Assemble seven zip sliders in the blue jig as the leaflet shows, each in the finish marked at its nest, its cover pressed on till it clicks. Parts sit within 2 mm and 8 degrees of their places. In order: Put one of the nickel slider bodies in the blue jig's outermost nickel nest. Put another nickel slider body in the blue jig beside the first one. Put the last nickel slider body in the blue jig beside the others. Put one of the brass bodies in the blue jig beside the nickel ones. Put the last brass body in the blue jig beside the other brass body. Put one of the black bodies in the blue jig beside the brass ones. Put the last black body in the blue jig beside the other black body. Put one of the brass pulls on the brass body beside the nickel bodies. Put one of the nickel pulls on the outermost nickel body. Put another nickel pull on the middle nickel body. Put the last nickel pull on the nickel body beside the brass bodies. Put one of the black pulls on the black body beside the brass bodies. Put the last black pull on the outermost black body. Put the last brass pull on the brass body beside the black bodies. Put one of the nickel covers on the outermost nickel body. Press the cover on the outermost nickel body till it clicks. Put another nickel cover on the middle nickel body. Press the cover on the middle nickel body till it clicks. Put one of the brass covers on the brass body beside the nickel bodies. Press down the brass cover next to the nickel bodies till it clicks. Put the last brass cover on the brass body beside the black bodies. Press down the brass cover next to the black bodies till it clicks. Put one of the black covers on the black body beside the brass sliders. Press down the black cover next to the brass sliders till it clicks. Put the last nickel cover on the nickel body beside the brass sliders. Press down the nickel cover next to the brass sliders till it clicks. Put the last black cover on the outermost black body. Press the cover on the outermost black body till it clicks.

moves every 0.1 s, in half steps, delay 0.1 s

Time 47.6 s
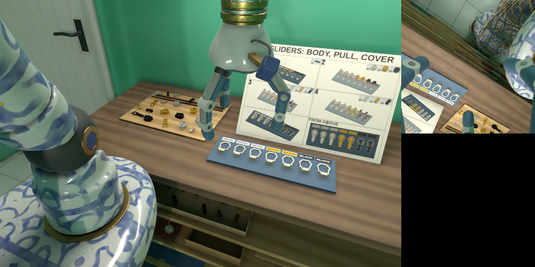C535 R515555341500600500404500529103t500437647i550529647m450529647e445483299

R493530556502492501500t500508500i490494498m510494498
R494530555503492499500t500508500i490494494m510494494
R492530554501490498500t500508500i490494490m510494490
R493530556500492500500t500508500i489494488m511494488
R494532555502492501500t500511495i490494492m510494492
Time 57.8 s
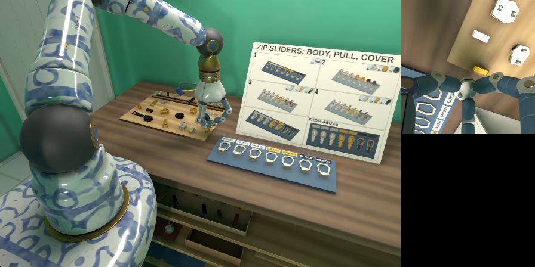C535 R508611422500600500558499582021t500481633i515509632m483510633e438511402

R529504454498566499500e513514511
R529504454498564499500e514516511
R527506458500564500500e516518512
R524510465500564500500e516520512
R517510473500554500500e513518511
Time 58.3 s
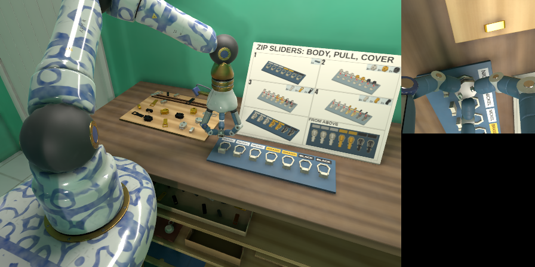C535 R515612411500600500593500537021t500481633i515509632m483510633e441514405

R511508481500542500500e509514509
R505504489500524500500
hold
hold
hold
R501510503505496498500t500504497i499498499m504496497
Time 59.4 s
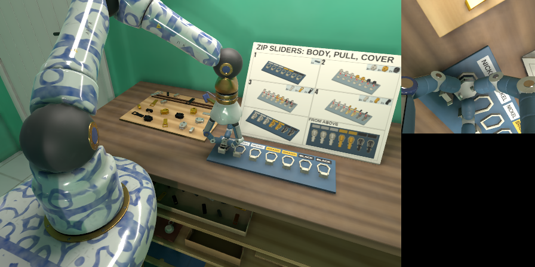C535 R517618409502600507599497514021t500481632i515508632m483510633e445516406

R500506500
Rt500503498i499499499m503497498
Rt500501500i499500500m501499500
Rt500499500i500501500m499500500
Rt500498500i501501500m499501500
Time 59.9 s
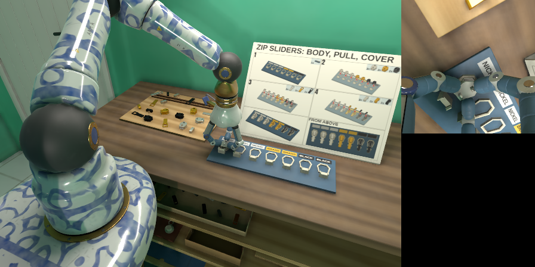C535 R518620409502600508599497515022t500481633i515508632m483510633e446517406

Rt500497500i502501500m498501500
Rt500497500i503501500m497502500
Rt500497500i505503500m497502500
Rm498501500
hold
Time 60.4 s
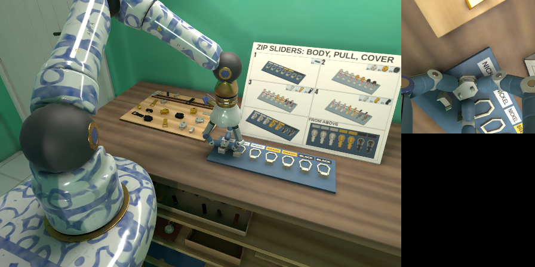C535 R518620409502600508599497515030t500477633i519511632m480512633e446517406

hold
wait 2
R500488500
R497474501
R483462512499500502500e473486491
R466458528e456486490
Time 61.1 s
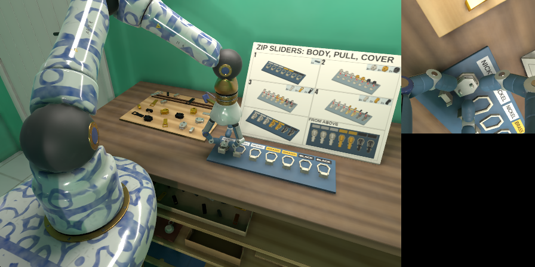C535 R517617409502600508599497515032t500476632i521512632m479512633e445515405

R444470546497498501500e440492491
R425484559495498502500e428502492
R419494567495498502500e427508494
R419500567496498503500e435510493
R423502563496498503500e445514494
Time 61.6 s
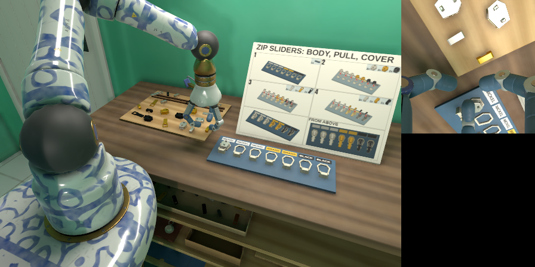C535 R501610422501600504599498516032t500476632i521512632m479512633e428514403

R431504556496498503500e453516495
R446506543497498501500
R464506529497498501500
R481502515
R496500505
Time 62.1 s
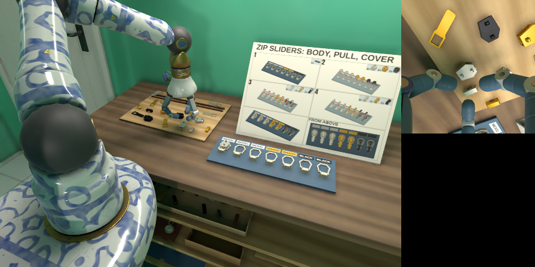C535 R484612435500600501598500518032t500476632i521512632m479512633e416518402

hold
hold
R500512500500510500500
R501526503500520500500
R501532503500522500500
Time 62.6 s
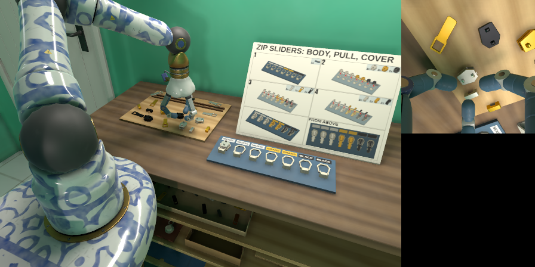C535 R483614436500600501599500513032t500476632i521512632m479512633e416520403

R500532500500520500500
R501524498500512500500
R500516500500504500500
hold
hold
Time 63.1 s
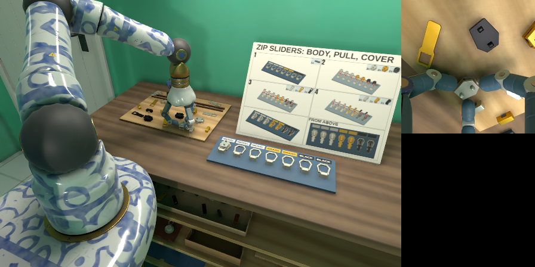C535 R483620436500600500600500501032t500476632i521512632m479512633e416523405

Rt500504500i498499501m502498500
Rt500506500i496498501m504497500
R500500500m504497500
Rt500504500i495497500m505498500
Rt500499500i499499499m501500499
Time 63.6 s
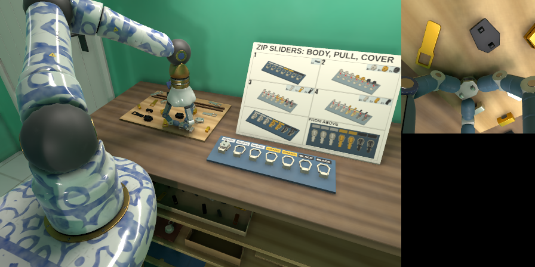C535 R483620436500600500600500501024t500481633i518511633m482510633e416523405

Rt500500498i497498497m504498497
Rt500502498i495497496m505497496
Rt500502499i497498498m503497498
Rt500503499
hold
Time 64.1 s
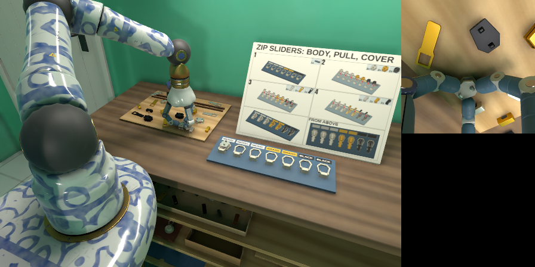C535 R483620436500600500600500501022t500480632i516509632m484510632e416523405

hold
R500492500m503497498e496502500
R503482499m503496498
R507468495t500503498
R519460485
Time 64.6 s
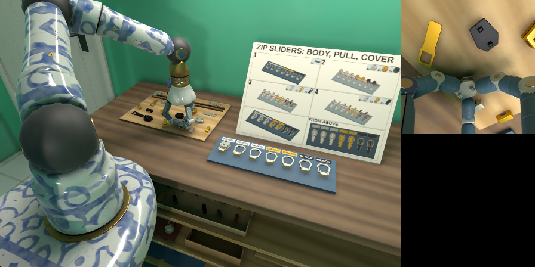C535 R483618436500600500600500501022t500480632i516509632m483510632e416522404

R542466469
R564476455e544486506
R573488449500498500500e550494511
R575496445e557496512
R575498445498498499500e559496511
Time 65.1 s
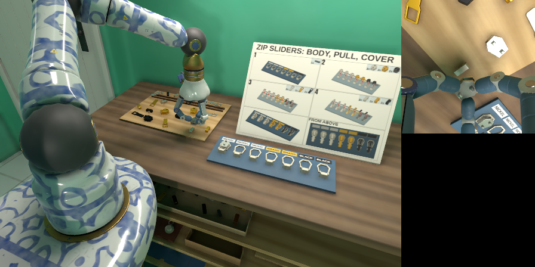C535 R498611425500600501600500502022t500480632i516509632m483509632e428517405

R575500445e562498510
R574500447e564500506
R574502447501498498500e564502504
R568506451t500504497i499498500m503495497e563506504
R559508455498498499500e556508503
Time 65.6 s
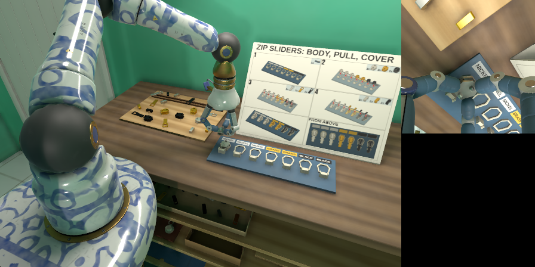C535 R519611410500600501600500503022t500480632i516509632m483509632e446518407

R545510466e546508502
R531512477t500502498i500499500m502497498e532508502
R517508488501500498500t500502499e515506501
Rm503497498
Rt500503499i500501500
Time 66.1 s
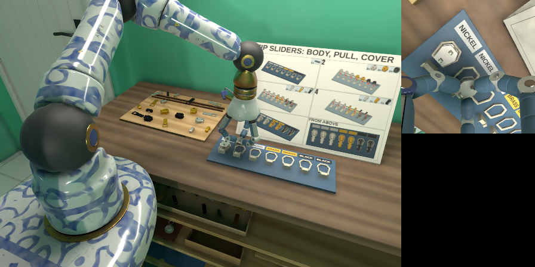C535 R529614404500600500600500504022t500480632i516508632m483509632e454519407

hold
R500502500i497500499
R498510499506496496500t500502499i498499499m502498499
R498518499512492494500i499500499
R498520499512492494500
